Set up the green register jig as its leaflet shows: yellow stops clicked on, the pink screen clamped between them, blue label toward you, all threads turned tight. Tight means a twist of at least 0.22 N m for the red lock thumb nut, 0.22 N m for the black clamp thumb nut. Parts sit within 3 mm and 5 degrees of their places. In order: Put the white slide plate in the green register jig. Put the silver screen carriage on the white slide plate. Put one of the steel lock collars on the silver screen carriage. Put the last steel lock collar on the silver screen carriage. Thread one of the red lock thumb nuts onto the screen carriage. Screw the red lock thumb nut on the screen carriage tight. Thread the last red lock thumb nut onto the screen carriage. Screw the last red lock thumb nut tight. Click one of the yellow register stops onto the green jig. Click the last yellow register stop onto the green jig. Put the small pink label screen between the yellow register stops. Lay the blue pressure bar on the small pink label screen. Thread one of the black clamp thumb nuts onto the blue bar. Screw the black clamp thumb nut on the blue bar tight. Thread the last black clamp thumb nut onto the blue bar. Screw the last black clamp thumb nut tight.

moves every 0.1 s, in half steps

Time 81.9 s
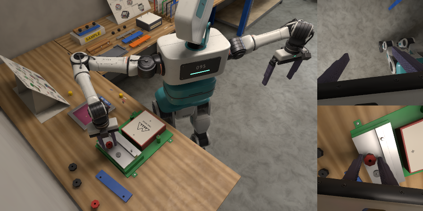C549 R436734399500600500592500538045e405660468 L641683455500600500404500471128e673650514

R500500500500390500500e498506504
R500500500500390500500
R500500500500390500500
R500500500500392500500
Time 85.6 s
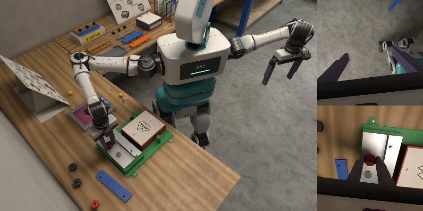C549 R436734399500600500579500562034e405660468 L641683455500600500404500471128e673650514

R500500500500610500500
R500500500500610500500
R500500500500610500500e500500500
R500500500500608498500
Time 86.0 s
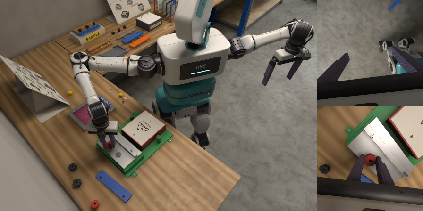C549 R436734399500600500599500483034e405660468 L641683455500600500404500471128e673650514

R500500500500608498500e500504500
R500500500500610500500
R500500500500610498500
R500500500500610498500
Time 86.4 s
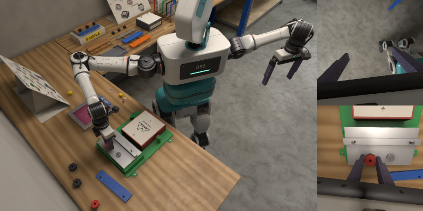C549 R436734399500600500554500416034e406659468 L641683455500600500404500471128e673650514

R500500500500610500500e500500500
R500500500498610500500
R500500500498610500500
R500500500500608500500e500500500
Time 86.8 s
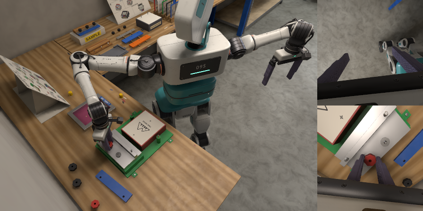C549 R436734399500600500473500404034e406659468 L641683455500600500404500471128e673650514

R500500500500608500500
R500500500498602500512
R500500500498566500500e500502504
R500500500500526500500
